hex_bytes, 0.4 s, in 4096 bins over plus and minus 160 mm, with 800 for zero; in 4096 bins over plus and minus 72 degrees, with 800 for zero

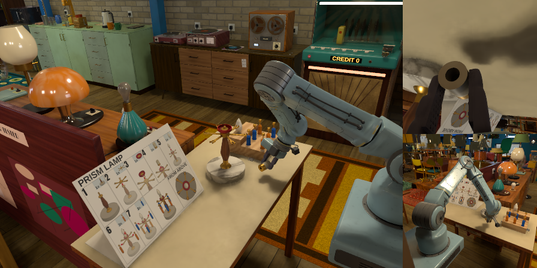R 237 704 1018, -42 91 -3, 55 23 -80, 29. Camera 760, -3 47 88, 100 6 0

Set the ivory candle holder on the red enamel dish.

83D62157A757871671FFA
